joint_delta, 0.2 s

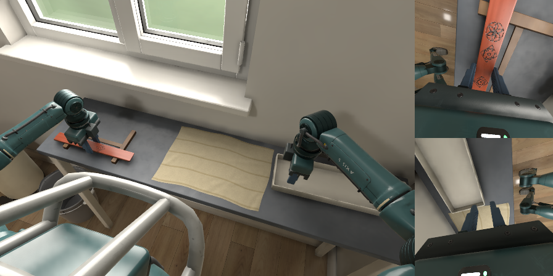R joints 114 44 -111 89 -73 86 -47, 508 -249 120, 0 0 -100, -100 3 0, 28. L joints 74 64 -71 86 82 -93 -71, 486 417 24, 1 0 -100, 100 -1 1, 34. Torso joints 276. Base. Camera 67 -121 758, 61 17 -78, 29 -96 1

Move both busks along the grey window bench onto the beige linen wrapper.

R500501500500500500499500 L519479509521502469541492 B500500500
